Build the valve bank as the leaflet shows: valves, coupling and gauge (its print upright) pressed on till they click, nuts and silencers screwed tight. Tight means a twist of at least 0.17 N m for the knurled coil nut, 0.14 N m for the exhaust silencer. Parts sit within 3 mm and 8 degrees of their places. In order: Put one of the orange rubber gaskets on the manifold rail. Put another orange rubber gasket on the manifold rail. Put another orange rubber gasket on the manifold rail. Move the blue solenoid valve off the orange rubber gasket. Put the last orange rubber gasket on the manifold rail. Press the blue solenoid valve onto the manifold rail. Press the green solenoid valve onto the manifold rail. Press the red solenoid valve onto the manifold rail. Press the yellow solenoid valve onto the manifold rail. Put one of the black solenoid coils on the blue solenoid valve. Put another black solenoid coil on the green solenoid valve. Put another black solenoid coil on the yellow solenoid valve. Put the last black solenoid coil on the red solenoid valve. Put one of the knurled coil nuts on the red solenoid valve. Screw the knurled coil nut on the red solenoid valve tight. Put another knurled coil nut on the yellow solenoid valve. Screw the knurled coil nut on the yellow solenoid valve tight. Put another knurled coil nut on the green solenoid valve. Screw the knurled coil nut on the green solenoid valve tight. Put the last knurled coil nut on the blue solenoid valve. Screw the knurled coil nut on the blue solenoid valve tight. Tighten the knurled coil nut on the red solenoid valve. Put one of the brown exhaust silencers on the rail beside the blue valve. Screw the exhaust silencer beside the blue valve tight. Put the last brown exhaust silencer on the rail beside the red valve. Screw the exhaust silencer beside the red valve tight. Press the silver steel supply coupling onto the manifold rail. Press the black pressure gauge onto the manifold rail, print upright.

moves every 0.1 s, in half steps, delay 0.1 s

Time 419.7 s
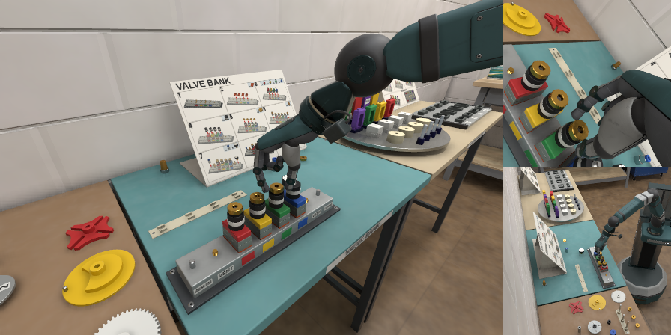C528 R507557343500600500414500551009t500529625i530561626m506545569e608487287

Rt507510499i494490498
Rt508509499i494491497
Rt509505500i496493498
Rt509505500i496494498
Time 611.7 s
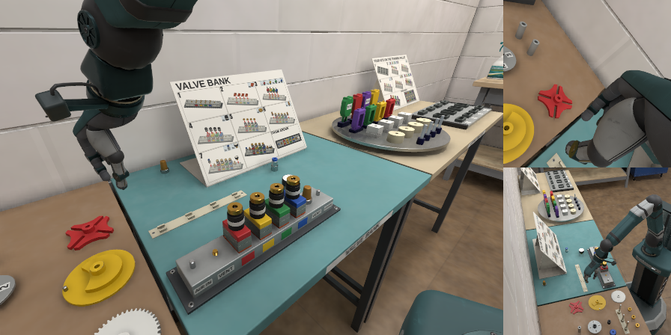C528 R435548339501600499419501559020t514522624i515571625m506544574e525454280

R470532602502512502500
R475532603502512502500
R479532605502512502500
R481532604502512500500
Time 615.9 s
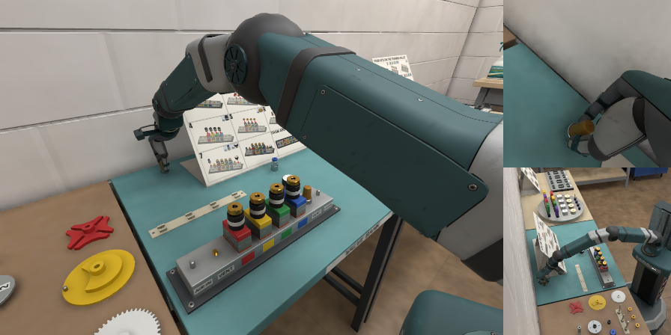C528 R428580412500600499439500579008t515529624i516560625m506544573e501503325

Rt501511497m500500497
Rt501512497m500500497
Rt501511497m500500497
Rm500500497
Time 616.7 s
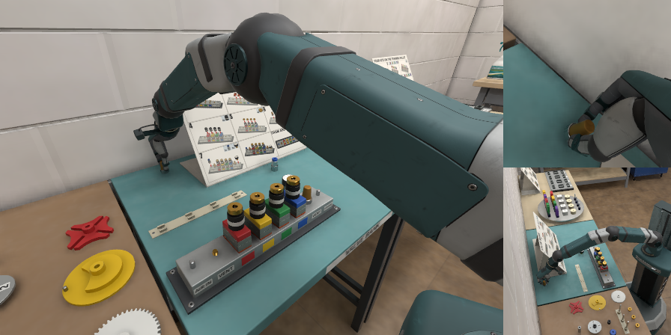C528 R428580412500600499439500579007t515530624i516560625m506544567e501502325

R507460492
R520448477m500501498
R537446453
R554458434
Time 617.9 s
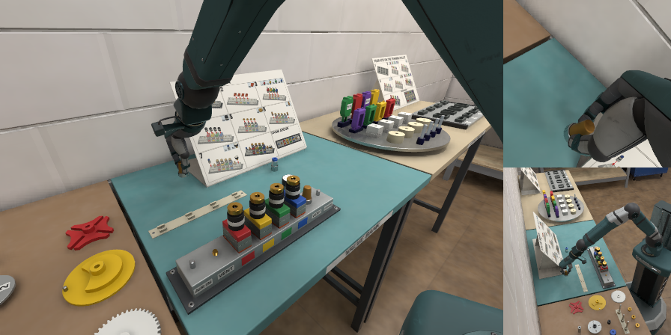C528 R452567382500600500439500579007t515530624i516560625m506545564e518466304

hold
hold
hold
B499500499
Rt502511497m500500499 B490500499
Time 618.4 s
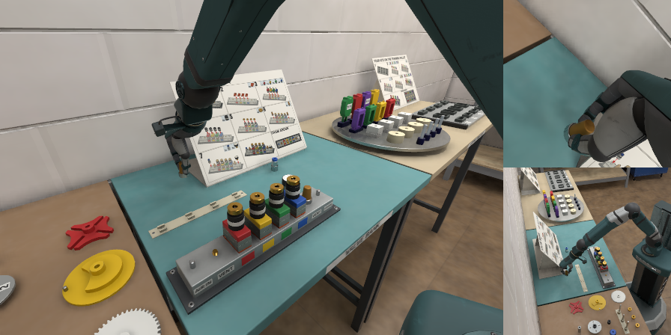C528 R452567382500600500439500579007t515530624i516560625m506545564e518466304

B476500500
B464500500
B463500500
B473500499
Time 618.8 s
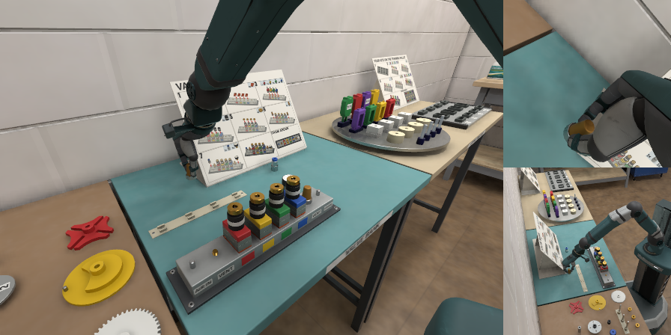C528 R459567379500600499439500579007t516530624i516560625m507545563e525466300

hold
hold
hold
hold
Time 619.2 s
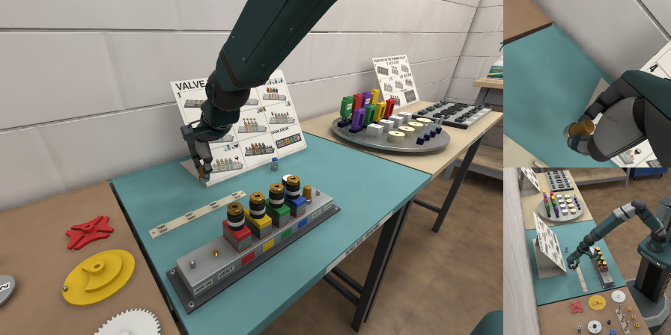C528 R465567376500600499439500579007t516530624i516560625m507545563e531466298

hold
hold
R500474490
R505450474500498500500
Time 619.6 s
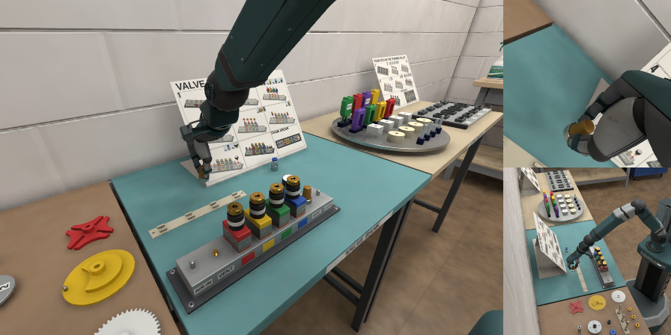C528 R466567376500600499439501579007t516530624i516560625m507545563e532465297

R509444443500494500500
R511460418500490500500
R512474401500490500500
R513484395500488500500
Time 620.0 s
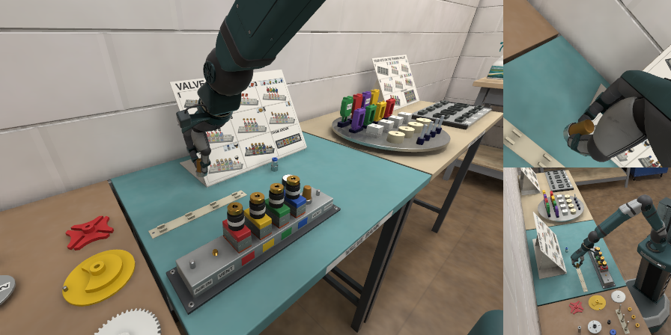C528 R467558366500600500436500577007t516530624i516560625m507545563e537459289

R517494394498488498500
R521498394498488498500
R527502394498488498500
R532506397500488500500
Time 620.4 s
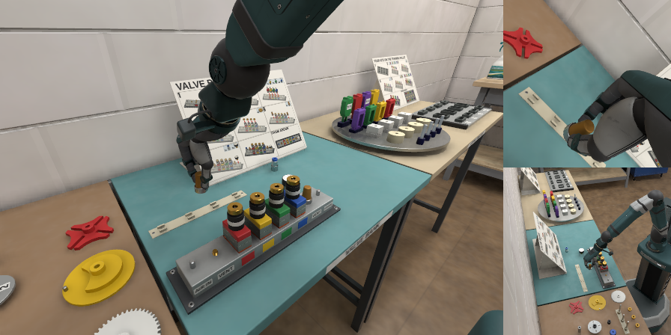C528 R472556343500600500429500571007t516530624i516560625m507545563e547451273

R531516402498488500500
R527524413498490500500
R518530439498492498500
R509530465
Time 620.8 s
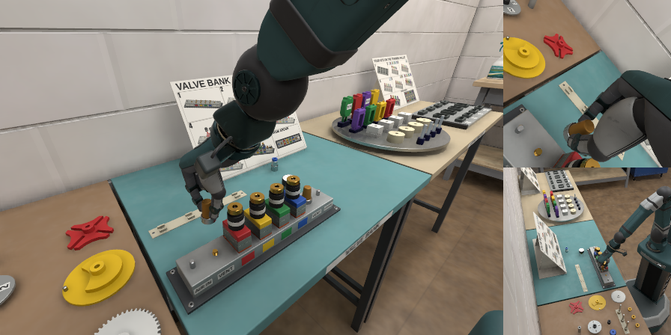C528 R477559326500600500425499566007t516530624i516560625m507545563e553449266

R501524485
R499514494
R500506498
hold
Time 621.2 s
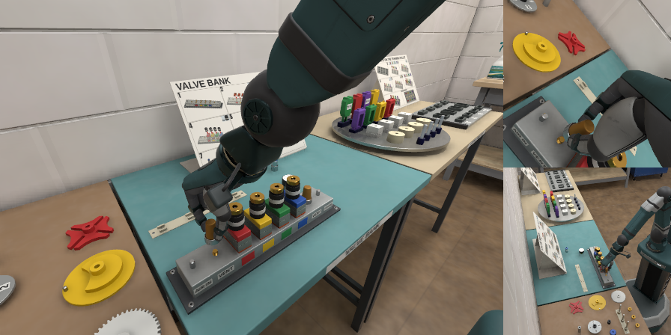C528 R479564322500600499423501564007t516530624i516560625m507545563e552449266

hold
hold
R500512500
R502526502
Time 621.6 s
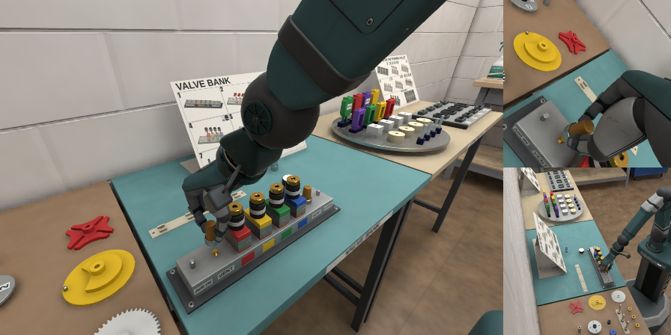C528 R479564322500600499423501564007t516530624i516560625m507545563e552449266

R502528502
R500520500
R500514498
R500510500
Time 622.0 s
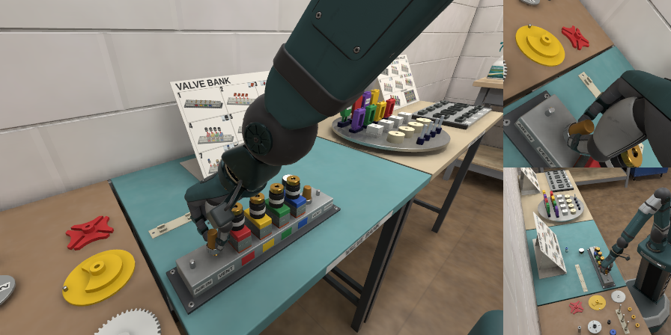C528 R479569322500600499423501564007t516530624i516560625m507545563e548450269

R500508500
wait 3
Rt500504499i500497499m500500501
Rt500496500i500504500m500500502
Rt499495500i502505500m500500503
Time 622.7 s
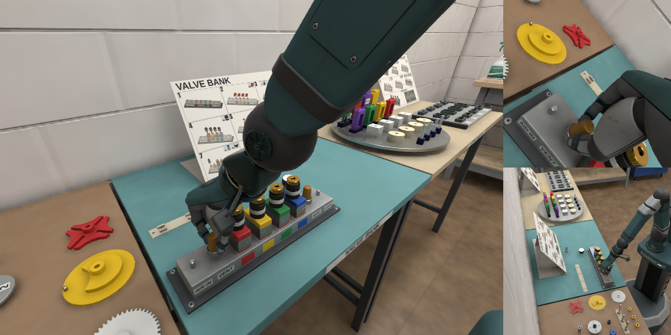C528 R479570322500600499423501564008t516529624i516560625m507545563e547450270

Rt494497500i506503500
Rt489502500i510499500m500500502
Rt487506500i511495500m500500502
Rt492507500i508493500
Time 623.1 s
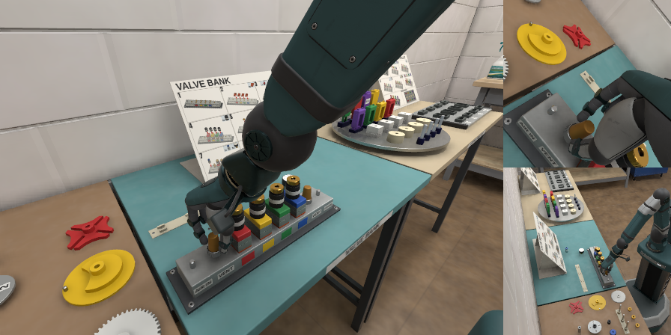C528 R479570322500600499423501564012t508527624i524563625m507545566e547451270

Rt499508499i502492499m500500502
Rt505509499i496491498
Rt507509499i494490498
Rt508506500i496494499
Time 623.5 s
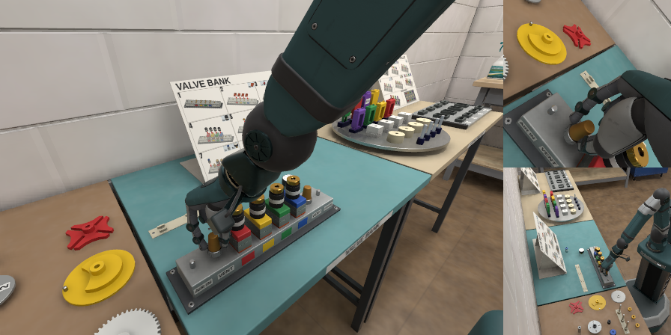C528 R479570322500600499423501564000t504534624i527554625m506545568e547450270

Ri496495498
Rt509506499i496495497
R500502500t509506498i495495497m500500501
Rt510506498i495495497
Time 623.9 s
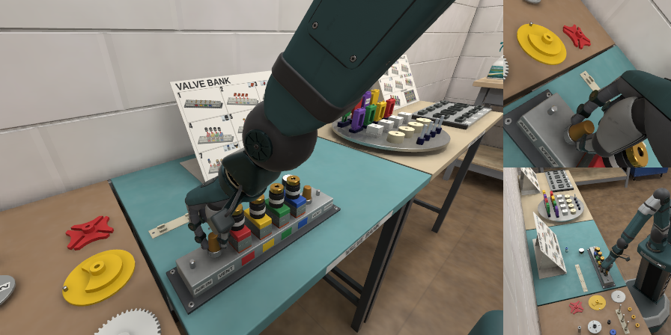C528 R479570322500600499423501564002t506533624i525556625m506545568e547450270

Rt511507498i495494497
Rt511508497i496493497
Rt510509497i496492497
hold
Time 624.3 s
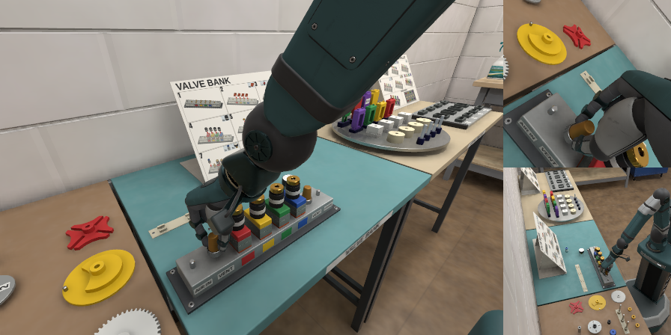C528 R479570322500600499423501564007t511530624i519559625m506545569e547451270

Rt505500500i498502500
Rt503497500i499505500
Rt502496500
Rt497497500i503503500
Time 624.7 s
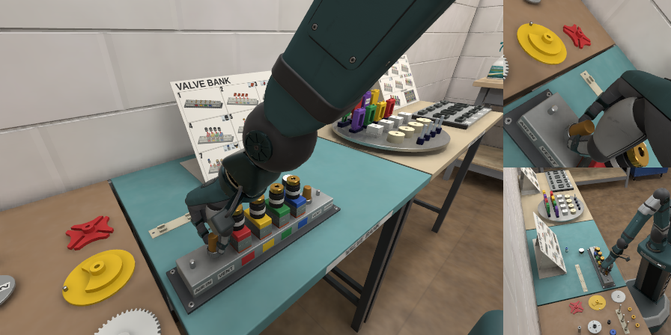C528 R479570322500600499423501564011t517528624i515562625m507545569e547451270

R500500500t491500500i509500500
Rt487504500i513496500
Rt488507500i511494500
Rt495508500i505493500
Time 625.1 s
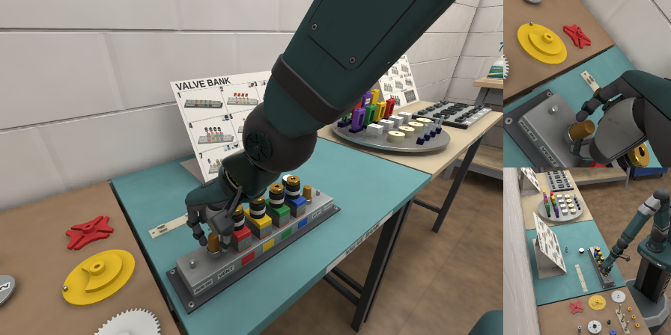C528 R479570322500600499423501564012t508527624i524563625m507545569e547451270

Rt502509499i498492498
Rt507510499i494490498
Rt509507499
hold
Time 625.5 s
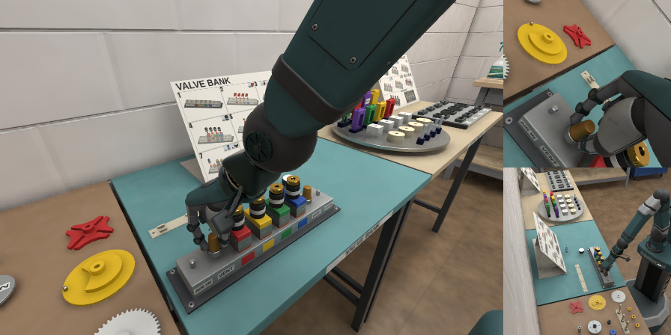C528 R479570321500600499423501564000t504534624i527554625m507545569e547450270

Rt508506499i496495498
Rt509506498i496495497
Rt510506498i495495497
Rt511507498i495495497
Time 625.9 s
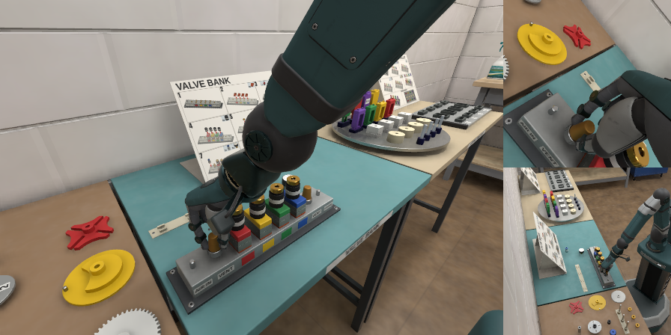C528 R479570321500600499423501564003t506532624i524556625m507545569e547451270

Rt511508498i495494497
Rt510509497i495493497
Rt509510497
Rt505500500i498501500
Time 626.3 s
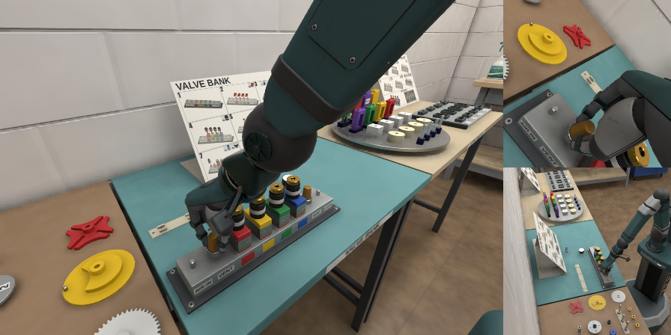C528 R479570322500600499423501564007t512530624i518559625m507545569e547451270

Rt503498500i499503500
Rt502496500i499505500
Rt499497500i501503500
Rt493499500i507501500
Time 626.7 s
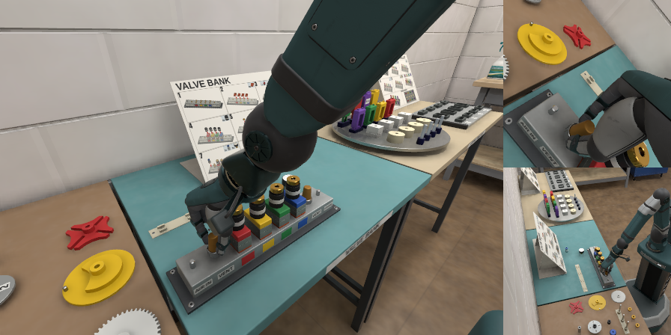C528 R479570321500600499423501564011t517527624i515562625m507545569e547451270

Rt488503500i512497500
Rt487506500i513494500
Rt492507499i507494499
Rt499508499i500493499
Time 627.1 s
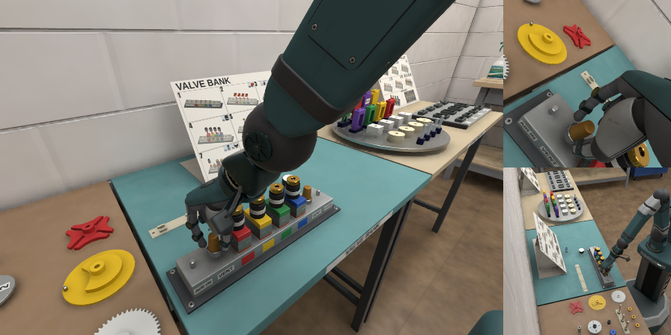C528 R479570322500600499423501564008t504530625i529560626m507545569e547451270

Rt505509499i495491498
Rt507509499i494490498
Rt508506500i496494499
Rt508506499i496495498
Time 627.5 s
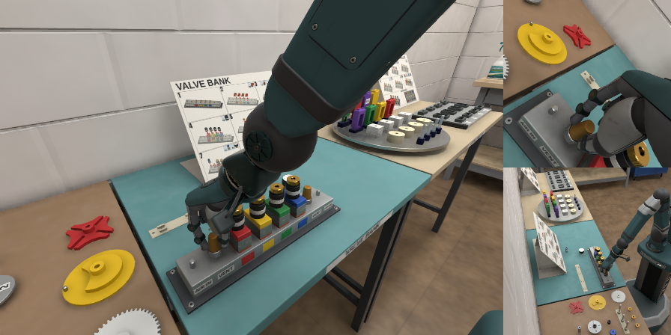C528 R479570321500600499423501564000t504534624i526554625m507545569e547450270

Rt509506499
Rt510506498i496495497
Rt510506498i495495497
Rt511507498i494494497
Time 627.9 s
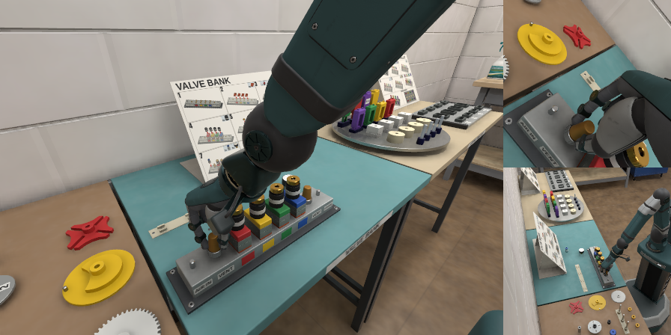C528 R479570322500600499423501564004t507532624i524556625m507545569e547451270

Rt511508497i495493497
Ri497492497
Rt508510497
Rt504499500i498502500
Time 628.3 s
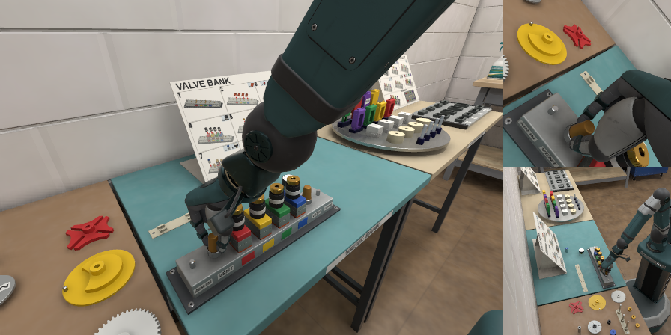C528 R479571322500600499423501564008t514530624i517559625m507545569e547451270

Rt503496500i498505500
Rt502496500i499505500
Rt496498500i504503500
Rt489501500i510499500
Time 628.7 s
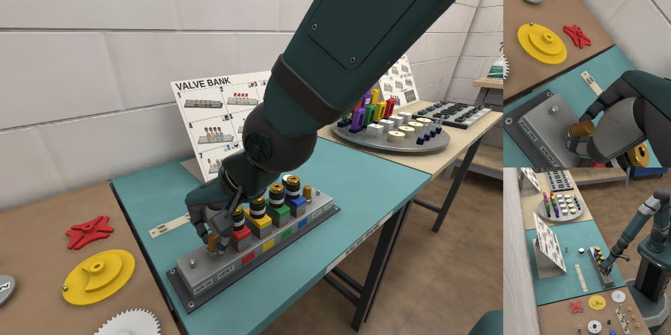C528 R479570321500600499423501564013t517526624i515563625m507545569e547451270

Rt486505500i513495500
Rt489507500i510493500
Rt497508499i504493499
Rt504509499i497491498
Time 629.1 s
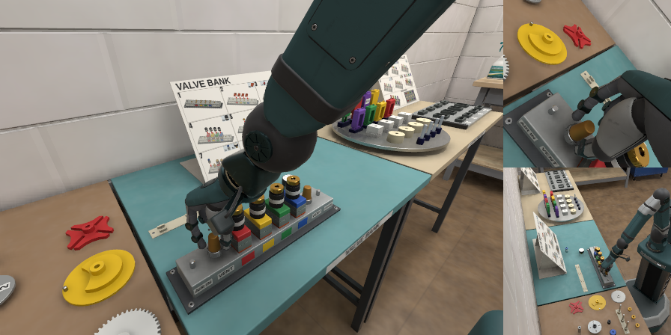C528 R479570322500600499423501564008t503530624i529560626m507545569e547451270

Rt507510499i494490498
Rt508506500i495494499
Rt508506499i496495498
Rt508506499
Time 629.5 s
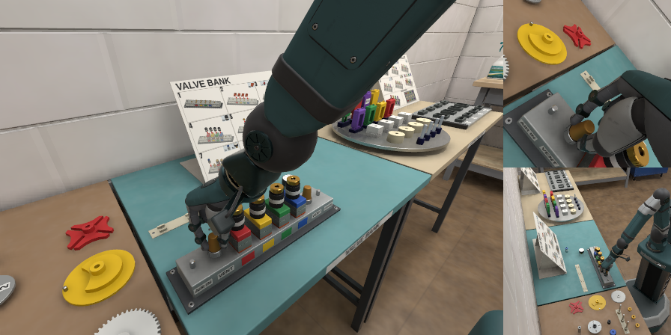C528 R479570321500600499423501564000t504534624i526554625m507545569e547450270

Rt509506498i496495497
Rt510506498i495495497
Rt511507498i494495497
Rt511508498i495494497
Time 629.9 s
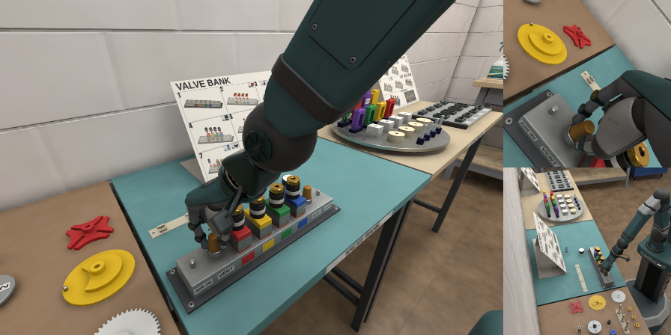C528 R479570321500600499423501564004t507532624i523557625m507545569e547451270

Rt510509497i496493497
hold
Rt505500500i498501500
R500500500t504497500i499504500
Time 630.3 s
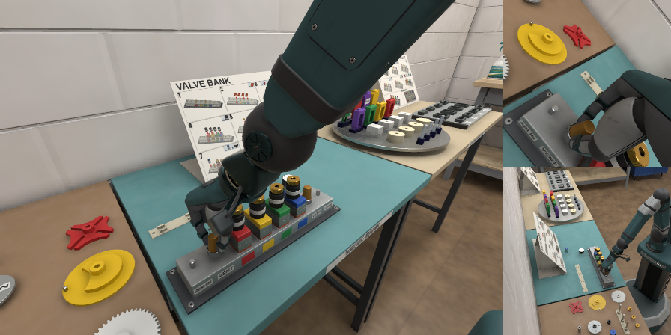C528 R479571322500600499423501564008t515530624i516560625m507545569e547451270

Rt502496500i499505500
Rt498497500i502503500
Rt491500500i507500500
Rt487504500i512496500
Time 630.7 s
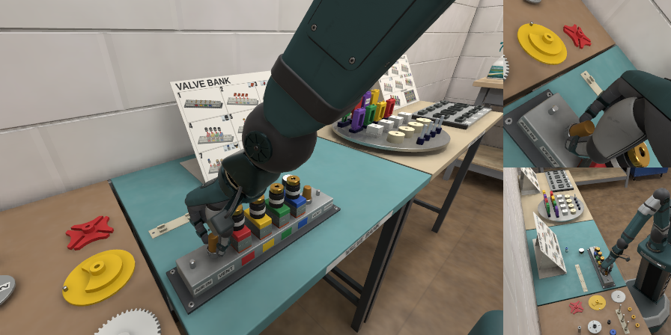C528 R479571322500600499423501564014t516526624i517564625m507545569e547451270

Rt487506500i512494500
Rt493507500i506493500
Rt501508499i500492499
Rt507510499i495490498
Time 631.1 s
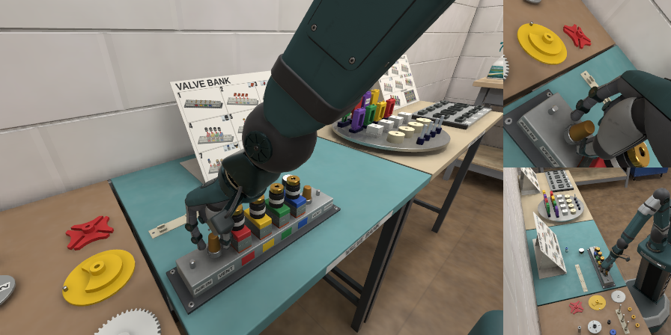C528 R479571322500600499423501564006t502531625i530558625m507545569e547451270

Rt508509498i495491497
Rt508506499i496495498
Rt508505499
Rt509505499i495496498
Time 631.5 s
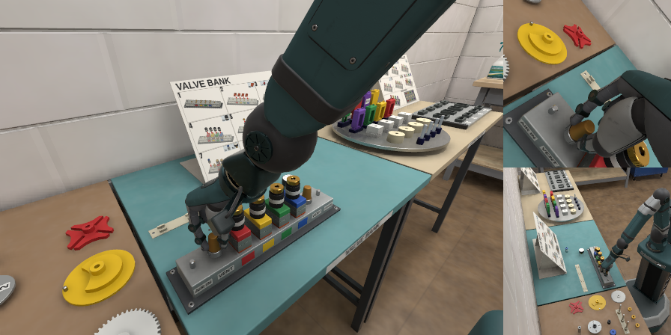C528 R479571322500600499423501564000t505534624i527554625m507545569e547451270

Rt510506498i495495497
Rt510506498i494495497
Rt511508498i495494497
Ri495493497
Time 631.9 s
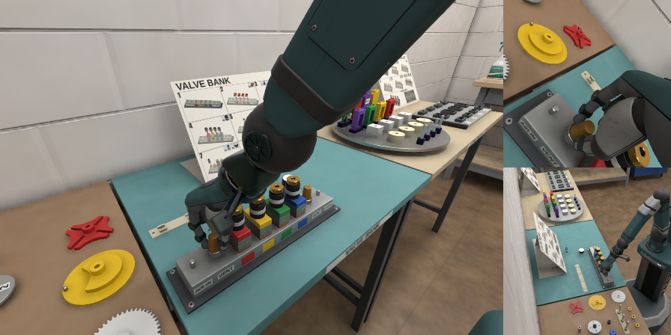C528 R479571321500600499423501564006t509531624i521558625m507545569e547451270

Rt509510497
R500500500
Rt504498499i499502500
Rt503496500i499505500
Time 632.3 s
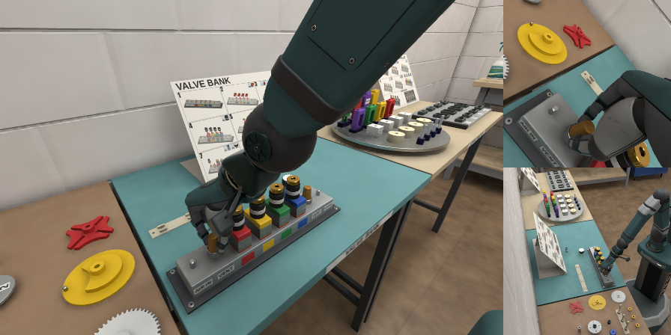C528 R479571322500600499423501564007t515530624i516559625m507545569e547451270

Rt501496500i500505500
Rt494498500i505502500
Rt488502500i511498500
Rt486506500i513495500
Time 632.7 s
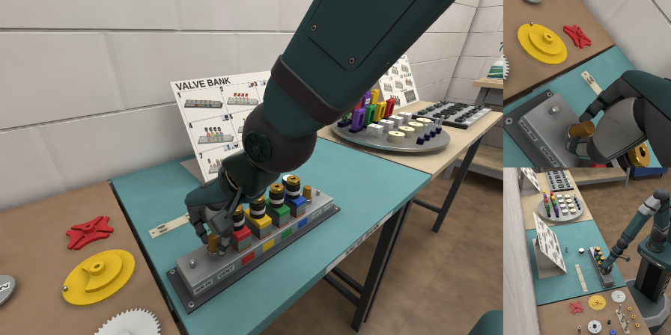C528 R479571322500600499423501564014t515526624i517564625m507545569e547451270

Rt491507500i509494500
Rt498508499i502493499
Rt505509499i496491498
Rt508510499i494490498
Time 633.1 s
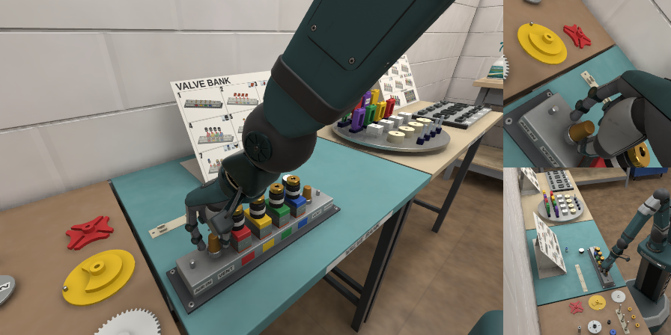C528 R479571322500600499423501564004t502533624i530557625m507545569e547451270

Rt508506500i495494499
Rt508506499i496495498
Rt508506499
Rt509506498i496495497
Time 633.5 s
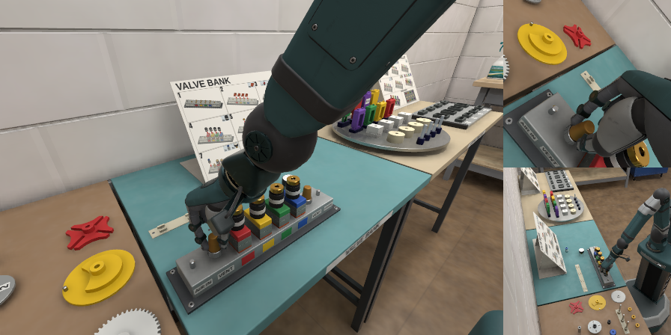C528 R479570321500600499423501564002t505533624i525555625m507545569e547451270

Rt510507498i495495497
Rt511507498i494495497
Rt511508497i495494497
Rt510509497
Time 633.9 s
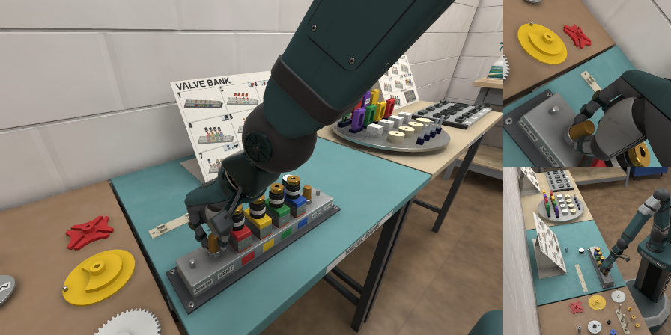C528 R479571321500600499423501564006t510530624i519558625m507545569e547451270

Rt508510497
Rt504500500i498501500
Rt503497500i498504500
Rt503496500i499505500
